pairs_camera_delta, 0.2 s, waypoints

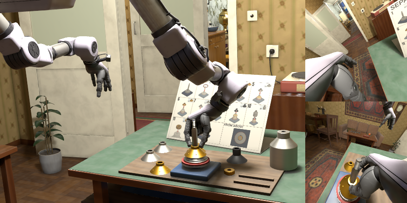R 140 137 1450, -14 98 -10, -79 -5 61, 14, tips 15 25 124, 22 64 126, 5 45 63, -12 43 56, -28 40 51. L -201 -42 1813, 6 97 22, -21 23 -95, 96, tips 15 12 123, 26 -105 124, 5 -106 125, -16 -106 122, -40 -102 103. Base. Camera 575, -6 -97 -22

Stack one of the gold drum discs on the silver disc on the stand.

R: position x=+2 y=-25 z=+25 rotation rx=+0.3 ry=+5.0 rz=+1.2 grip=+11 thumb thumb_x=+0 thumb_y=-7 thumb_z=+1 index index_x=+1 index_y=+9 index_z=-1 middle middle_x=+0 middle_y=+0 middle_z=+6 ring ring_x=+0 ring_y=-2 ring_z=+5 little little_x=+0 little_y=-1 little_z=+4 | L: position x=+0 y=+0 z=+0 | base forward=+0 left=+0 turn_left=+0.0
